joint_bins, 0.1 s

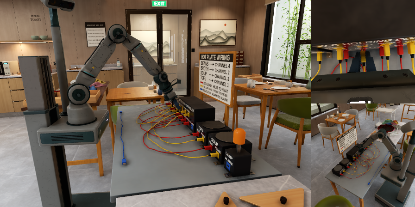R joints -18 31 -3 110 -19 9 27, 628 140 101, 49 6 -87, 11 -99 0, 12. Torso joints 492. Base. Camera 434 -1094 441, 4 97 -24, 100 -5 -3

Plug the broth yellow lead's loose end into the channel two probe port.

129 130 129 125 128 130 127 0 128 128 128 128
